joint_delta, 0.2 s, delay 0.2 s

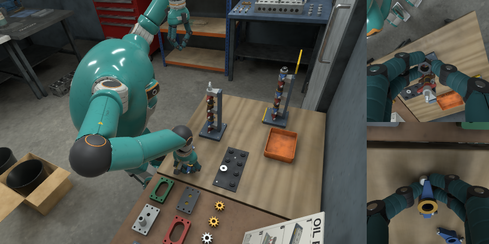R joints 102 105 -103 139 -94 54 69, 320 -303 17, -1 16 -99, -96 26 5, 9, tips 0 -15 144, 12 10 145, -12 14 147. L joints 155 60 -78 114 -41 94 131, 294 58 371, -2 0 -100, 76 65 -1, 7, tips 0 12 145, 12 -12 146, -12 -14 147. Torso joints 405. Base. Camera 431 -844 780, -14 72 -68, 99 9 -10

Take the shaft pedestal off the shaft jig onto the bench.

R503506503502507504495518t500491501i500513501m500505500 L500500500499500500500493t500493497i500505498m500506498 B500500500
